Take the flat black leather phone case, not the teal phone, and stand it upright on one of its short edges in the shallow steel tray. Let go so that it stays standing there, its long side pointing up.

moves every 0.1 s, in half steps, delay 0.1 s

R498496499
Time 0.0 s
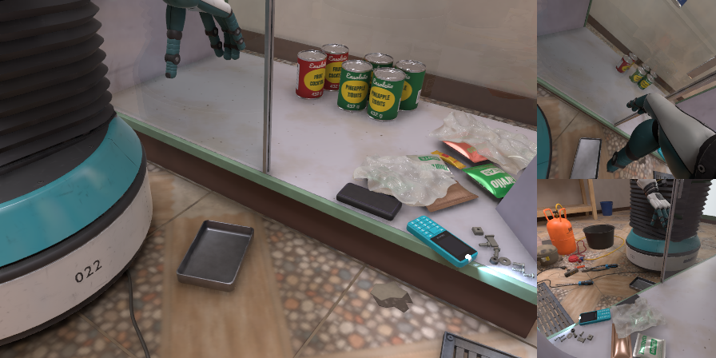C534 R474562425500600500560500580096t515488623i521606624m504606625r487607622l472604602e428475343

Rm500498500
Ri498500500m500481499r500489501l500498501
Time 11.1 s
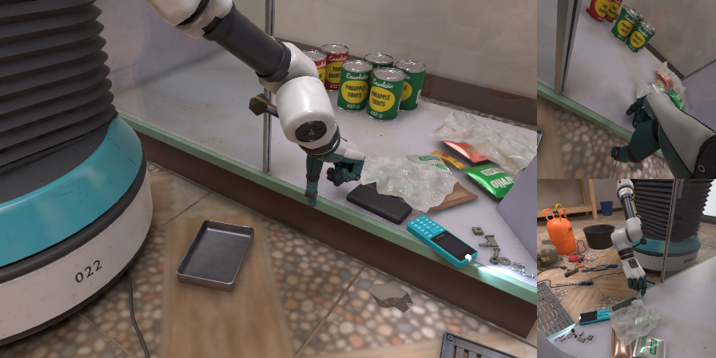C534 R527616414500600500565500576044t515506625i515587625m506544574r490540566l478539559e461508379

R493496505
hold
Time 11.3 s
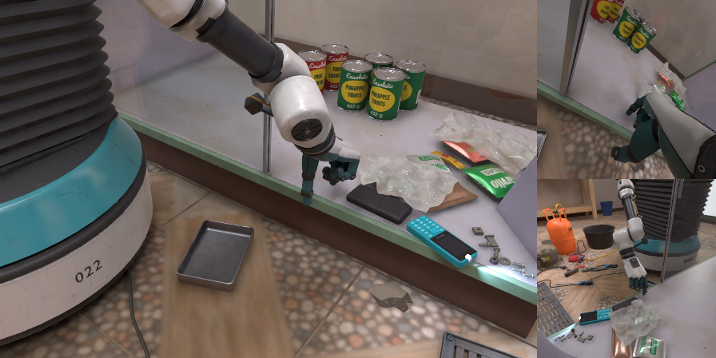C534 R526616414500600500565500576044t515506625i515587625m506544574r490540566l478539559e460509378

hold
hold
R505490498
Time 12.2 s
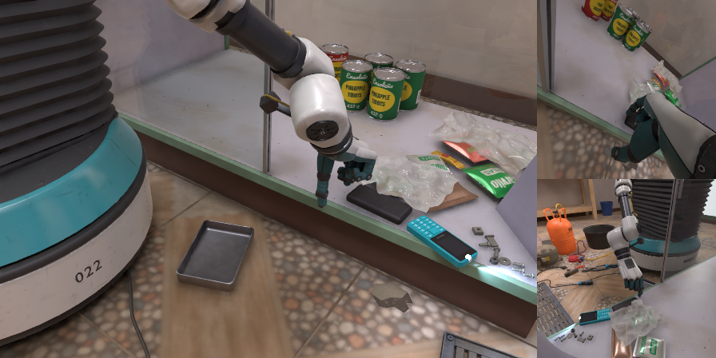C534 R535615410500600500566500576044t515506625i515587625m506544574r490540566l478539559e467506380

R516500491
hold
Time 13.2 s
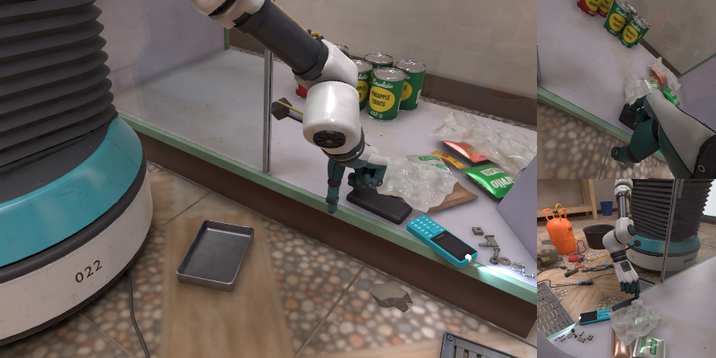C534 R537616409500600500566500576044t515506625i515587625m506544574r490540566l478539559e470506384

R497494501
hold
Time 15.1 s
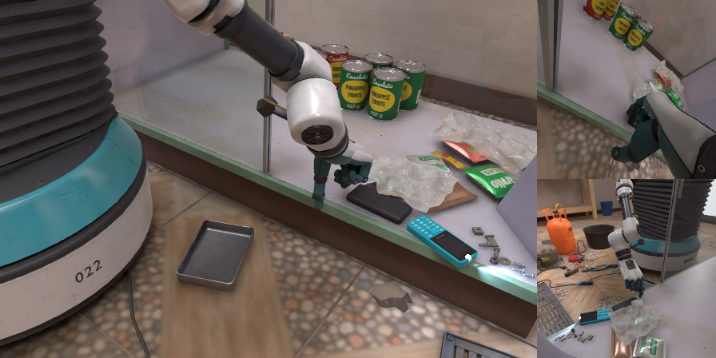C534 R530616412500600500565500576044t515506625i515588626m506544574r490540566l478539559e462508379

R480496512
R490496506
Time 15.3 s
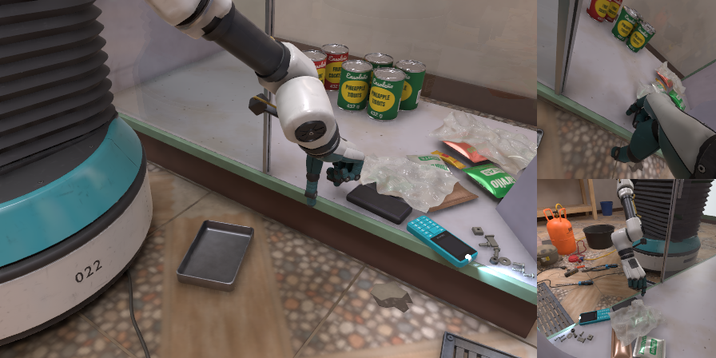C534 R527616414500600500565500576044t515506625i515587626m506544574r490540566l478539559e460509378

hold
hold
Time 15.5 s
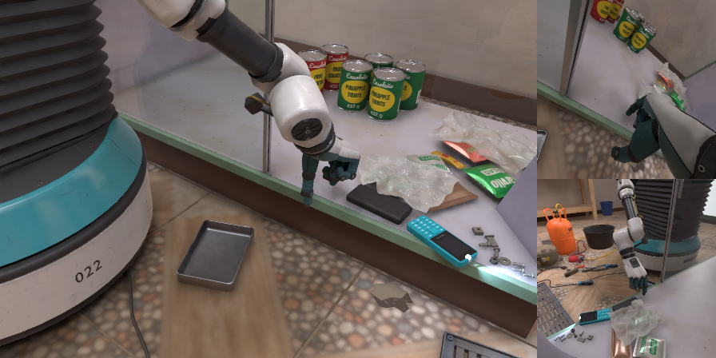C534 R527616414500600500565500576044t515506625i515587626m506544574r490540566l478539559e460509378

hold
R503496506
R511496513
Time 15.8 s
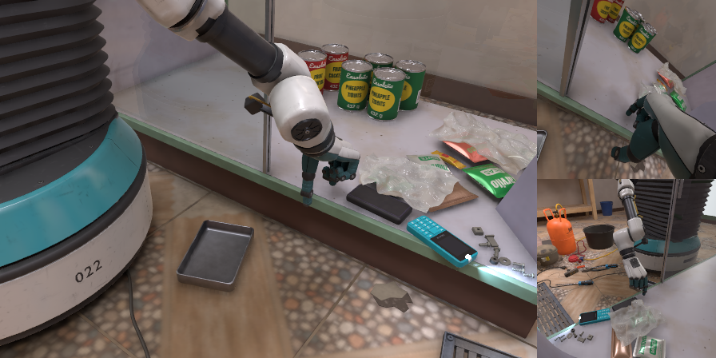C534 R527616414500600500565500576044t515506625i515587626m506544574r490540566l478539559e460509379

R516496520499502497500
R519498524
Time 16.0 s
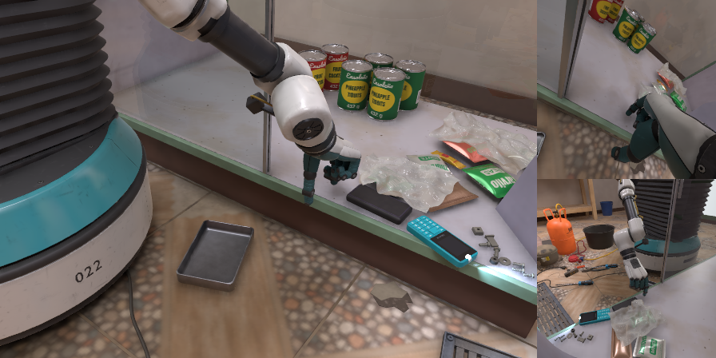C534 R528616416500600500566500575044t515506625i515587626m506544574r490540566l478539559e461510381

R521500528497500496500
R524500527494500494500
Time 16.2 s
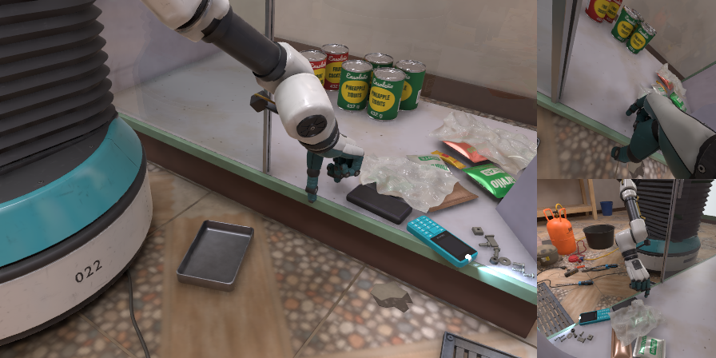C534 R530617419501600499566500575044t515506625i515587626m506544574r490540566l478539559e462511384

R523504524493500492500
R525504521493500492500
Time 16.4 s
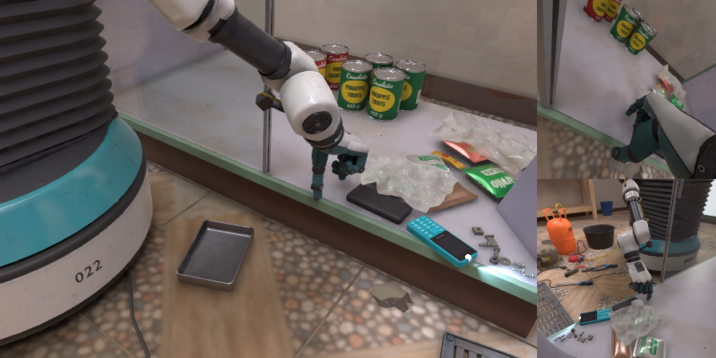C534 R534618422504600497566500575044t515506625i515587626m506544574r490540566l478539559e462513388

R528504507493500492500
R529502493495500493500
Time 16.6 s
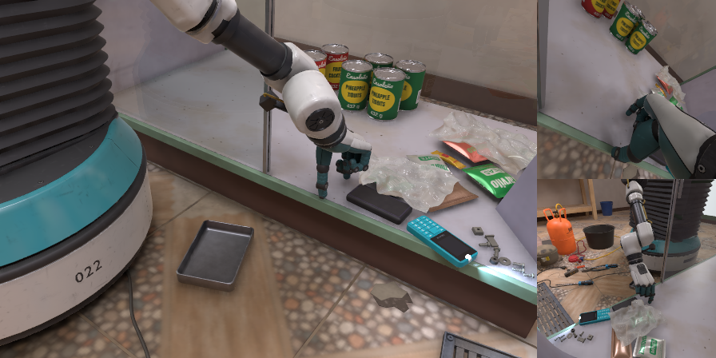C534 R537619423507600494566500575044t515506625i515587626m506544574r490540566l478539559e464513392

R528500483
R528496479
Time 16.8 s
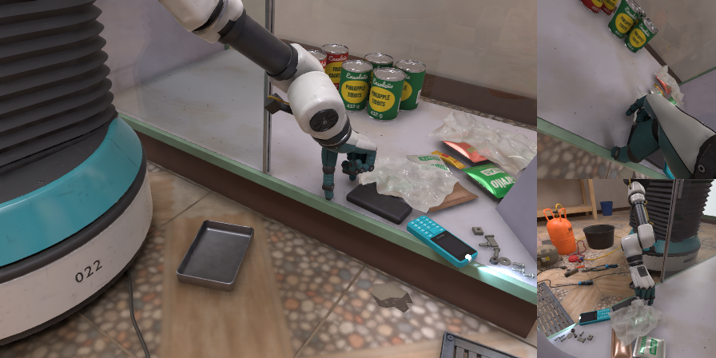C534 R540619421509599493566499575044t515506625i515587626m506544574r490540566l478539559e467513394

R521494479
R519492483
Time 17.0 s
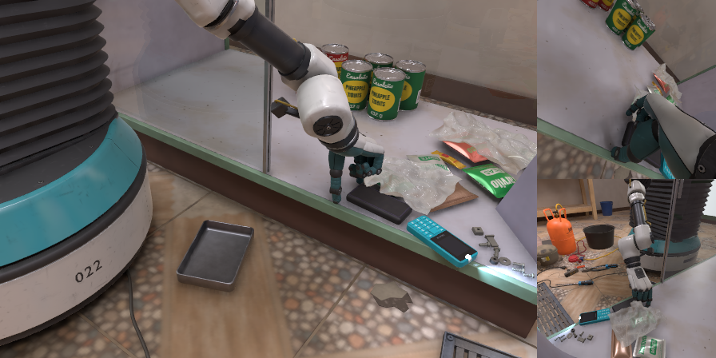C534 R542619419509599493566499575044t515506625i515587626m506544574r490540566l478539559e470511396

R511494488
R508492493
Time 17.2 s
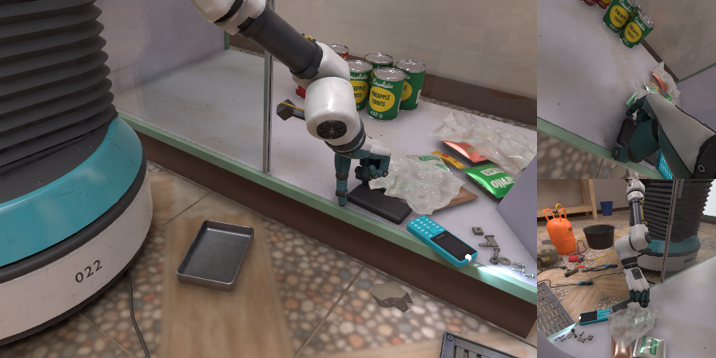C534 R544619418509599493566499575044t515506625i515587626m506544574r490540566l478539559e473510397

R502492496
hold
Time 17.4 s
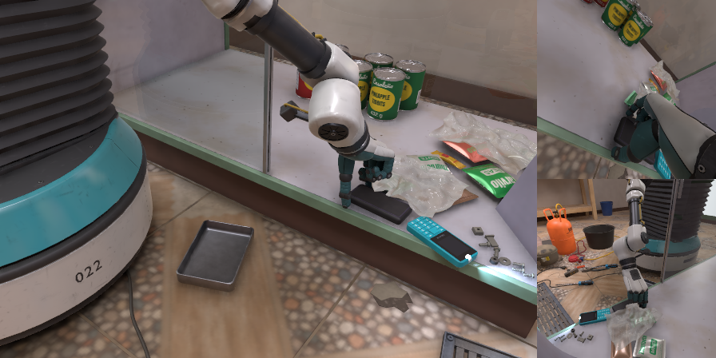C534 R545619417509599493566499575044t515506625i515587626m506544574r490540566l478539559e474510398

hold
hold
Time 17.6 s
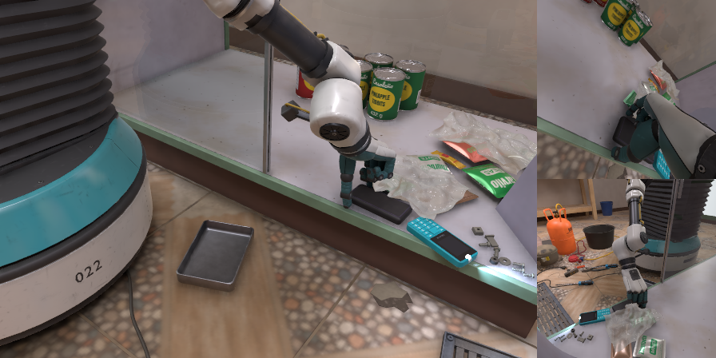C534 R545619417509599493566499575044t515506625i515587626m506544574r490540566l478539559e474510398

hold
hold
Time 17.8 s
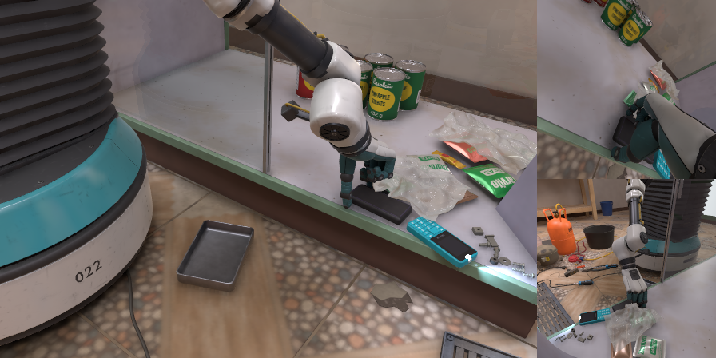C534 R545619417509599493566499575044t515506625i515587626m506544574r490540566l478539559e474510398

hold
hold
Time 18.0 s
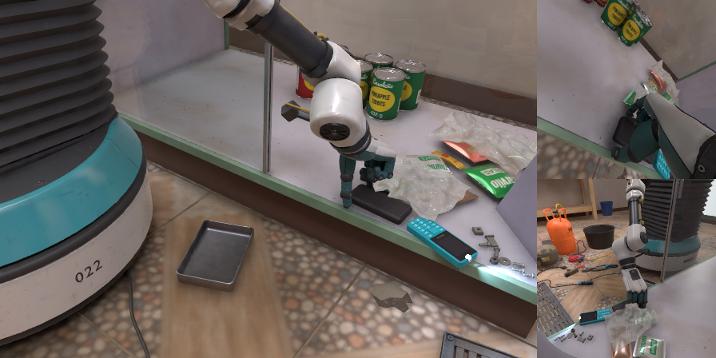C534 R545619417509599493566499575044t515506625i515587626m506544574r490540566l478539559e474510398

hold
Rt500503500i500498500
hold
Rt500503500
Rt500503500i500497500
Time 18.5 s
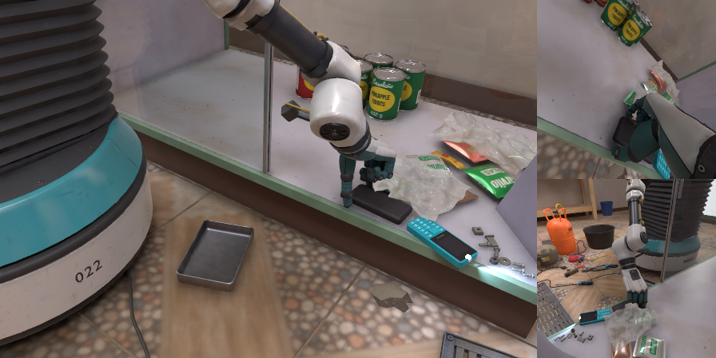C534 R545619417509599493566499575038t515510625i515584626m506544574r490540566l478539559e474510398

Rt500503500
Rt500503500
Rt500503500i500497500
Rt500503500
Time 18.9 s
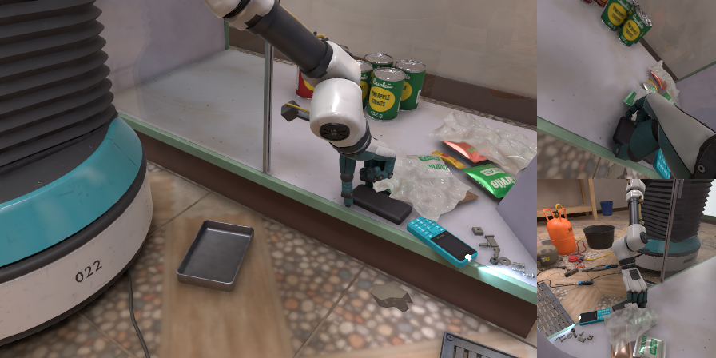C534 R545619417509599493566499575035t515512625i515582626m506544574r490540566l478539559e474510398

Rt500503500i500496500
Rt500504500i500495500
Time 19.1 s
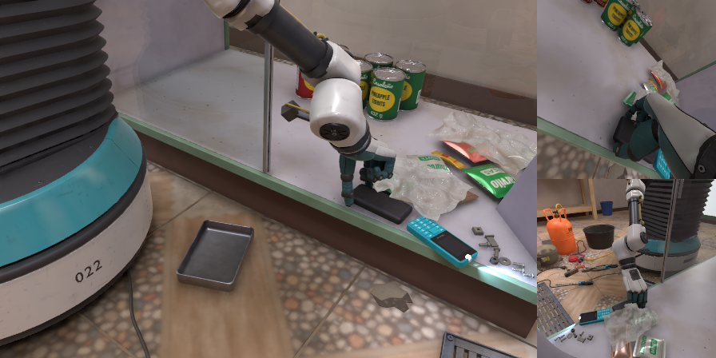C534 R545619417509599493566499575032t515514625i515579626m506544574r490540566l478539559e474510398

Ri500494500
Ri500496499
Rt501510498i501490498m500500498r500500498l501500498
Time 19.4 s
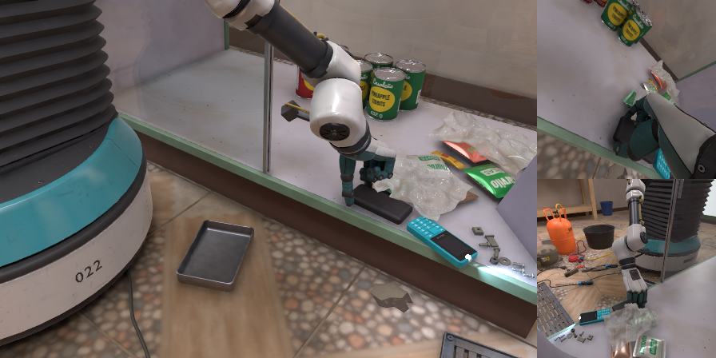C534 R545619417509599493566499575032t515514625i515578626m506544574r490540566l478539559e474510398

Rt502517497i502484497m500500497r500500497
Rt502518497i502484497m500500497r500500497l501501497
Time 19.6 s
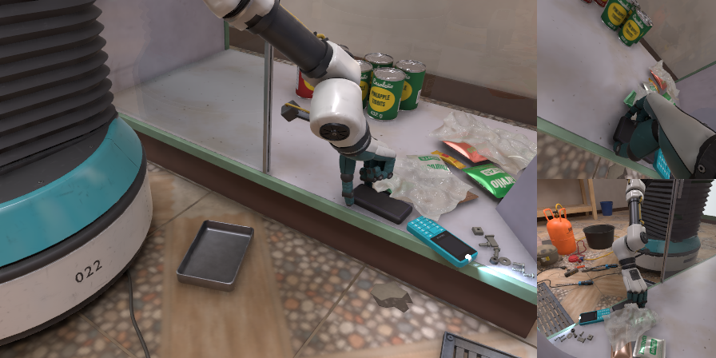C534 R545619417509599493566499575030t515515624i515577625m506544572r490540564l479539558e474510398

Rt501519497i501482497m500500497r500500497
Ri501482497m500500497r500500497l501500498
Rm500500497r500500497l500500498
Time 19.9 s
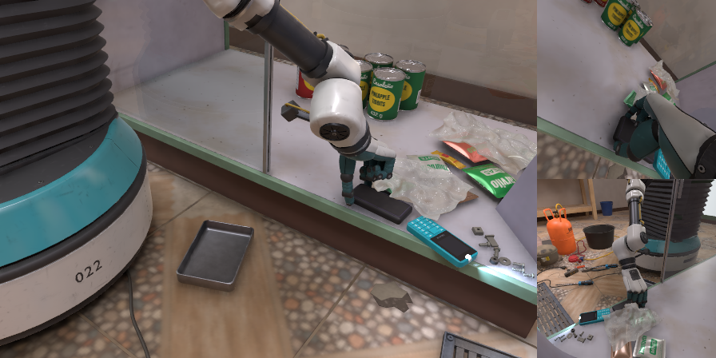C534 R545619417509599493566499575030t515516624i515577625m506544569r490540561l479540556e474510398

Rm500500497r500500497l500500498
R497492501
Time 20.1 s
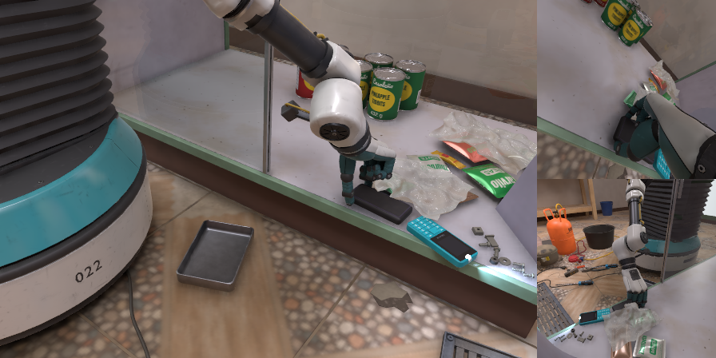C534 R545619417509599493566499575030t515516624i515577625m506544568r490540560l479540555e474510398

R496486500m500500497r500501497l500501498
R492476498
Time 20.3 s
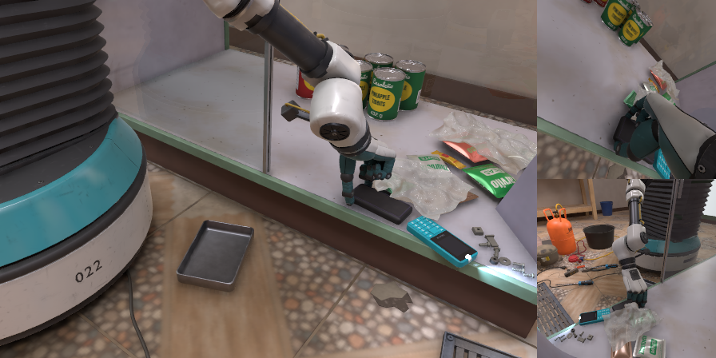C534 R545619417509599493566499575030t515516624i515577625m506544566r490540558l479540553e473510396

R489460496501500503500m500500497l500501498
R489446496
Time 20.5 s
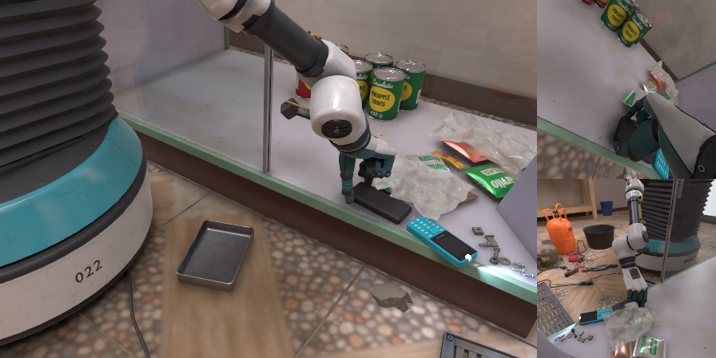C534 R544616417508599493566500575030t515516624i515577625m506544564r490541557l478541552e469510391

R485432499503500504500m500501498r500501499l500501499
R481424501504500505500
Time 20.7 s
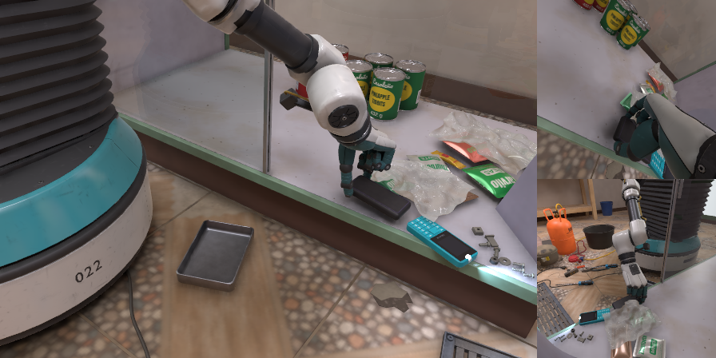C534 R543611416507600494566500575030t515516624i515577625m506544563r490541557l478541551e466508383

R478420506
R478424511504500502500r499502499
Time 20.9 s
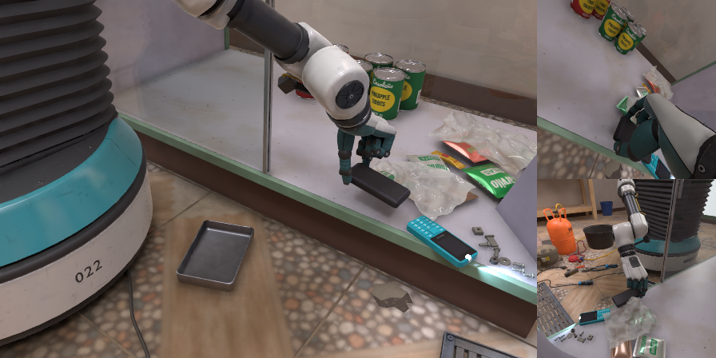C534 R541603417505600495565500576030t515516624i515577625m506545562r490542556l478542551e464504375

R479438513
R483458511
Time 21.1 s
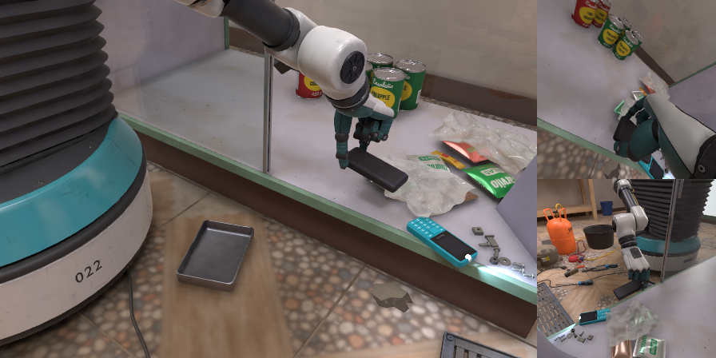C534 R538595418505600496565500576030t515516624i515577625m506545562r490543556l478542551e464500369

R488478505
hold
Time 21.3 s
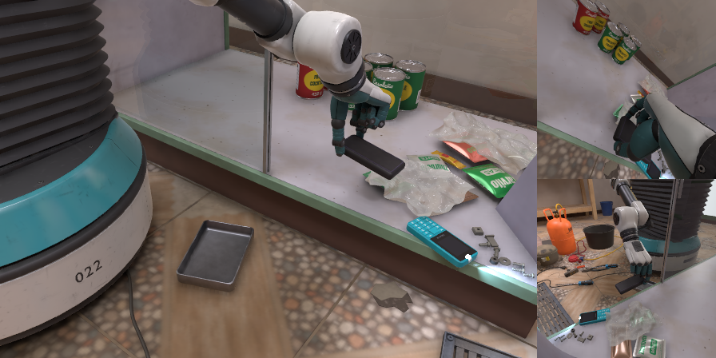C534 R537593419505600496565500576030t515516624i515577625m506545562r489543555l478542551e463499367

R499494502
hold
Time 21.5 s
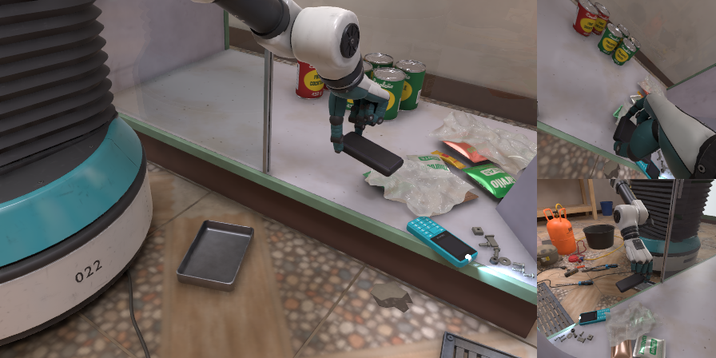C534 R537593419505600496566500576030t515516624i515577625m506545562r489543555l478542551e463499367

hold
hold
R488494498t500516497i502484497
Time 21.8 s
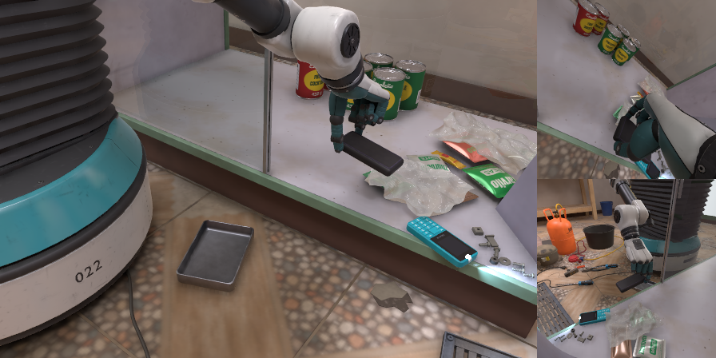C534 R537593419504600496566500576030t515516624i515577625m506545562r489543555l478542551e463499367

R472492496t500512498i502487498
R451492494t500510499i502490499
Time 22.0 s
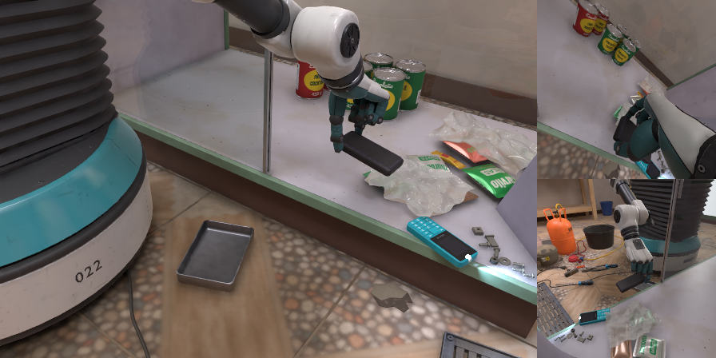C534 R536592419505600496566500576030t515515624i515577625m506545562r489543555l478542551e462498366

R433490493t500508499i501492499
R419492490500498500500t500507499i500493499m500500501r500500501
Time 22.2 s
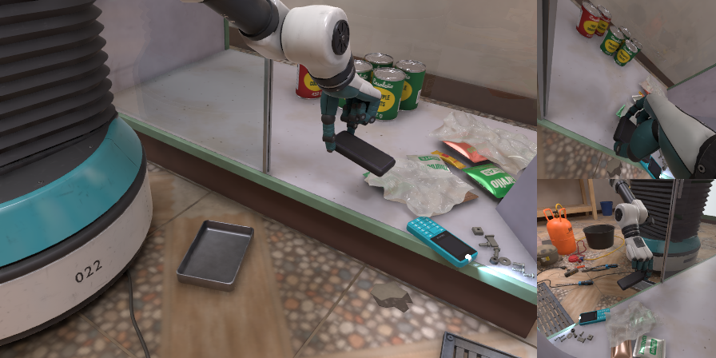C534 R528592418505600496566500576031t514515624i516577626m506545562r489543555l478542551e458497362

R410494489500494500500i500494499m500500502r500499502l501499501
R404498488500492500500t500506500m500499503l501499502
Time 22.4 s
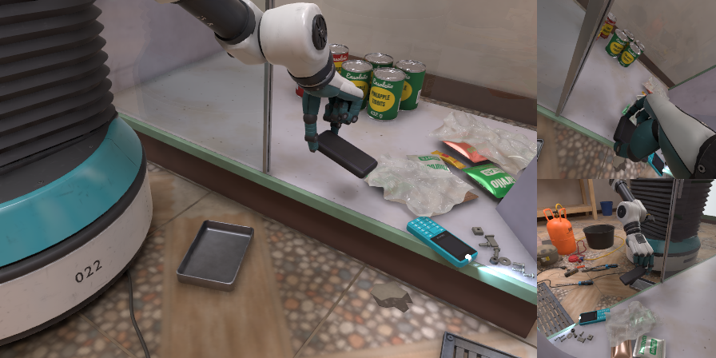C534 R522592417505600496565500576031t514515624i515577625m506545563r490543556l478542551e453495358

R404502488500490500500i500495500m500499503r500499502
R406508489500486500500t500505500r500499502l501500502
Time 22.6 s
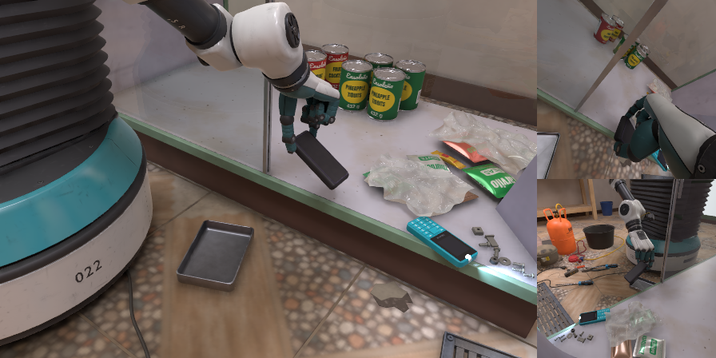C534 R509592415505600496562500579031t514514624i515578625m506544565r490542558l478541553e447494356

R408514488500482500500m500500502
R410522489502480501500r500500502l500499501
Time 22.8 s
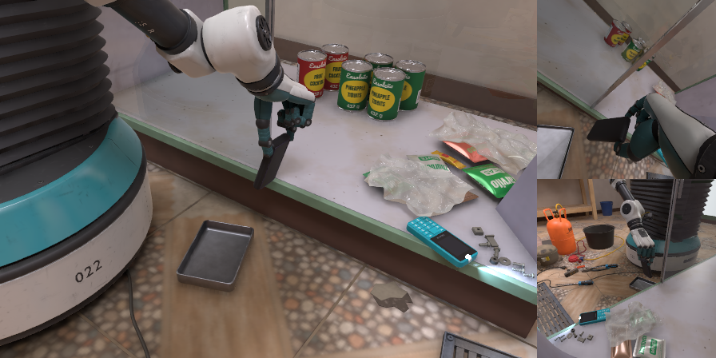C534 R500594414505600496557500583031t514515624i515578626m506544566r490542559l479541554e441494354

R414532489502478501500m500500502l500499501
R425542491500476500500i501495499r500500501
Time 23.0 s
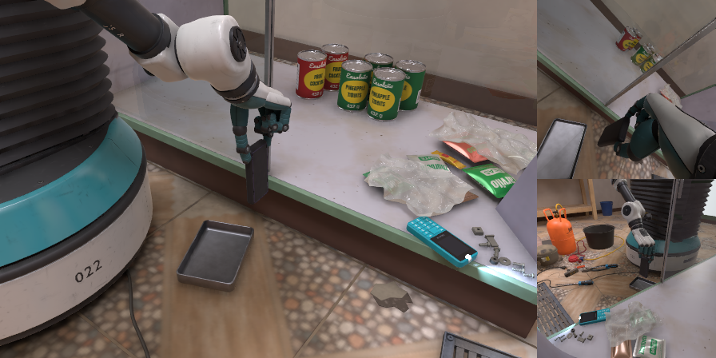C534 R493596413505600497552500585031t514515624i515578626m506544567r490542560l478540554e434494354

R434550491499476502500
R448560494499480502500l501500501
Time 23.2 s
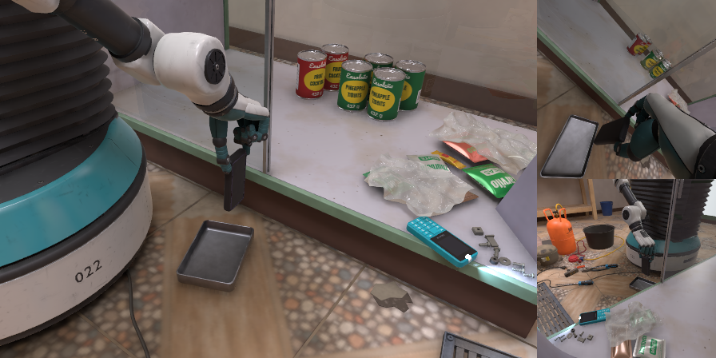C534 R484603412506600497543500590031t514515624i515578625m506544568r490542560l478540555e431496356

R459570496500482500500t501504500
R474568497500486500500r500500501
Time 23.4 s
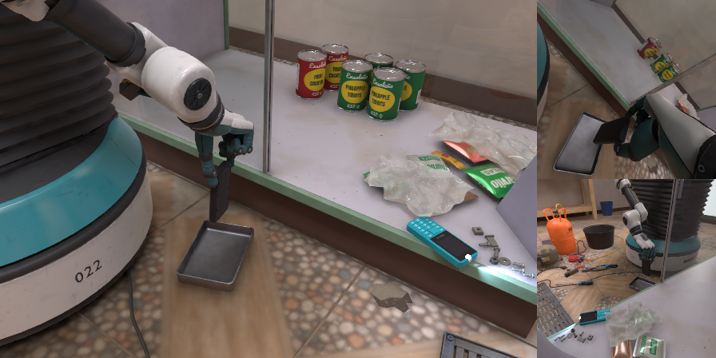C534 R479611412506600498537500593031t514514625i515578625m506544568r490542561l479540555e430500359

R487562499
R496548500500496500500
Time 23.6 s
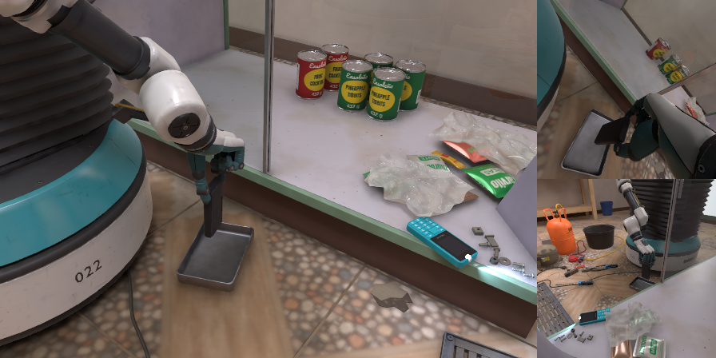C534 R478618411506600498534500594031t514514625i515577625m506544568r490542561l479540556e432503363

R497534501
R498518499
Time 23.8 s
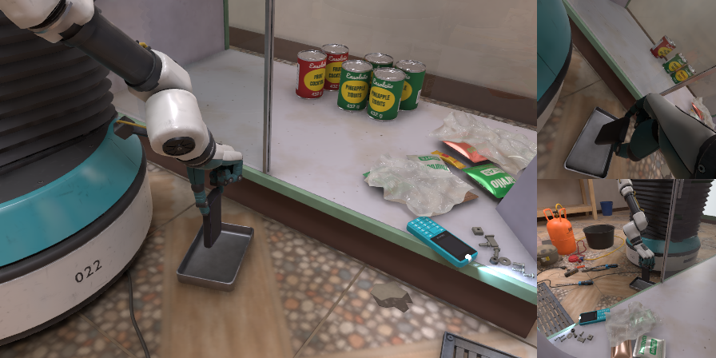C534 R478622411506600498533500594031t515514625i515577625m506544568r490542561l479540556e433506365

hold
hold
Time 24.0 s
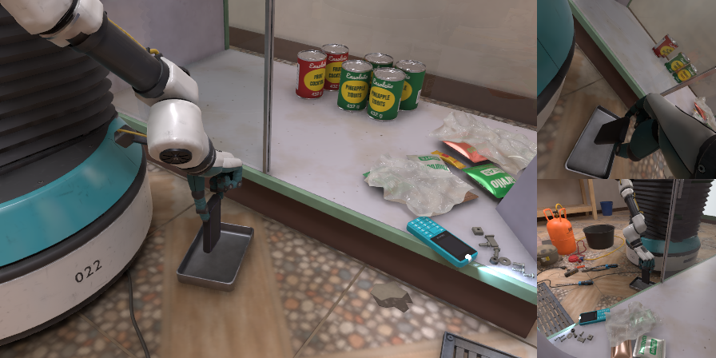C534 R478623411506600498533500594031t515514625i515577625m506544568r490542561l479540556e434506366

hold
hold
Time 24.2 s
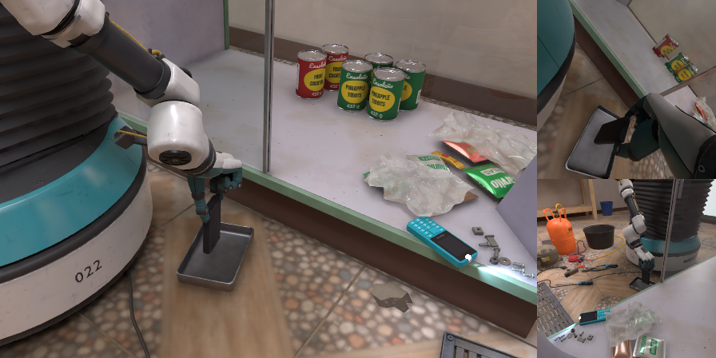C534 R478623411506600498533500594031t515514625i515577625m506544568r490542561l479540556e434506366

R500496500
R503498499
